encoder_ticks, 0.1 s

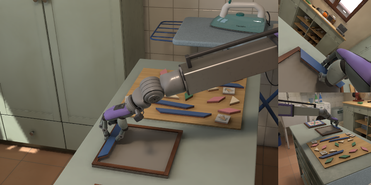R joints -28 76 265 -25 -35 34, 825 368 39, 13 1 -99, 98 14 13, 20, tips 15 30 122, 23 65 123, 6 65 122, -8 29 64, -17 31 56. Torso joints 706. Base. Camera 286 1359 814, 35 -80 -48, -92 -38 -4
1734,2911,265,1767,1646,2440,20,15,30,122,23,65,123,6,65,122,-8,29,64,-17,31,56,706,0,0,2048

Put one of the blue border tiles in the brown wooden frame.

1734,2902,266,1761,1654,2447,6,16,43,117,23,59,122,6,58,120,-8,29,63,-17,31,58,707,0,0,2048
